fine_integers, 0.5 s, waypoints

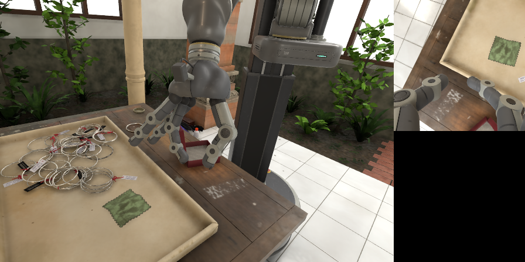R 630 -324 131, 42 -1 -91, -39 -90 -17, 31, tips 0 -31 176, 30 125 157, 0 23 178, -30 125 157. Camera 982 -324 366, -89 0 -46, -4 100 8
63043,-32374,13110,-29134,6577,-6372,3104,0,-3086,17612,3034,12455,15703,0,2348,17794,-3034,12455,15703

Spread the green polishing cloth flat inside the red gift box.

64954,-43099,6067,-29337,11454,-932,2794,0,-2716,17559,3034,12491,15697,0,2453,17832,-3034,12491,15696
